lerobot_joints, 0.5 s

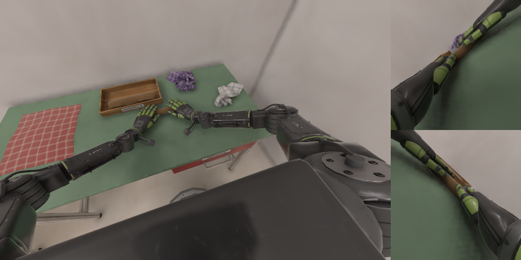R joints 51 35 -89 84 -24 -23 93, 569 -75 817, 41 24 -88, 76 44 48, 29, tips 55 104 74, 26 141 99, 4 154 102, -18 145 98, -40 123 85. L joints 52 36 -91 85 -25 -24 95, 564 80 815, 41 -23 -88, -76 44 -47, 30, tips 55 -104 75, 27 -145 95, 5 -153 102, -18 -145 97, -40 -123 85. Torso joints 479. Base. Head -18 58. Camera 87 -21 1433, 50 -16 -85, -31 -95 0
{"right_j1.pos": 51.2, "right_j2.pos": 35.4, "right_j3.pos": -89.3, "right_j4.pos": 84.0, "right_j5.pos": -24.2, "right_j6.pos": -22.9, "right_j7.pos": 93.4, "right_grip.pos": 30, "right_thumb_x.pos": 55.2, "right_thumb_y.pos": 103.8, "right_thumb_z.pos": 74.1, "right_index_x.pos": 26.2, "right_index_y.pos": 141.3, "right_index_z.pos": 99.2, "right_middle_x.pos": 4.2, "right_middle_y.pos": 153.6, "right_middle_z.pos": 101.6, "right_ring_x.pos": -17.8, "right_ring_y.pos": 144.9, "right_ring_z.pos": 97.7, "right_little_x.pos": -40.3, "right_little_y.pos": 123.2, "right_little_z.pos": 85.1, "left_j1.pos": 51.6, "left_j2.pos": 36.3, "left_j3.pos": -90.6, "left_j4.pos": 85.2, "left_j5.pos": -24.9, "left_j6.pos": -24.1, "left_j7.pos": 94.7, "left_grip.pos": 32, "left_thumb_x.pos": 55.2, "left_thumb_y.pos": -103.8, "left_thumb_z.pos": 74.6, "left_index_x.pos": 26.8, "left_index_y.pos": -144.9, "left_index_z.pos": 94.8, "left_middle_x.pos": 4.7, "left_middle_y.pos": -153.5, "left_middle_z.pos": 102.0, "left_ring_x.pos": -17.6, "left_ring_y.pos": -144.5, "left_ring_z.pos": 97.2, "left_little_x.pos": -39.8, "left_little_y.pos": -122.6, "left_little_z.pos": 85.1, "t1.pos": 479.0, "forward.pos": 0.0, "left.pos": 0.0, "turn_left.pos": 0.0, "pan.pos": -17.9, "tilt.pos": 58.0}

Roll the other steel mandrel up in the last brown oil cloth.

{"right_j1.pos": 51.8, "right_j2.pos": 35.0, "right_j3.pos": -89.9, "right_j4.pos": 83.1, "right_j5.pos": -23.2, "right_j6.pos": -22.7, "right_j7.pos": 93.0, "right_grip.pos": 29, "right_thumb_x.pos": 55.2, "right_thumb_y.pos": 103.7, "right_thumb_z.pos": 74.2, "right_index_x.pos": 27.2, "right_index_y.pos": 140.2, "right_index_z.pos": 100.1, "right_middle_x.pos": 4.2, "right_middle_y.pos": 153.5, "right_middle_z.pos": 101.7, "right_ring_x.pos": -18.0, "right_ring_y.pos": 145.5, "right_ring_z.pos": 97.2, "right_little_x.pos": -40.3, "right_little_y.pos": 122.5, "right_little_z.pos": 85.7, "left_j1.pos": 51.9, "left_j2.pos": 35.8, "left_j3.pos": -91.1, "left_j4.pos": 84.0, "left_j5.pos": -24.0, "left_j6.pos": -23.6, "left_j7.pos": 94.3, "left_grip.pos": 28, "left_thumb_x.pos": 55.5, "left_thumb_y.pos": -103.4, "left_thumb_z.pos": 74.2, "left_index_x.pos": 25.8, "left_index_y.pos": -137.2, "left_index_z.pos": 103.7, "left_middle_x.pos": 4.7, "left_middle_y.pos": -153.5, "left_middle_z.pos": 102.0, "left_ring_x.pos": -17.7, "left_ring_y.pos": -144.6, "left_ring_z.pos": 97.2, "left_little_x.pos": -39.7, "left_little_y.pos": -122.5, "left_little_z.pos": 85.2, "t1.pos": 478.7, "forward.pos": 0.0, "left.pos": 0.0, "turn_left.pos": 0.0, "pan.pos": -17.8, "tilt.pos": 58.0}
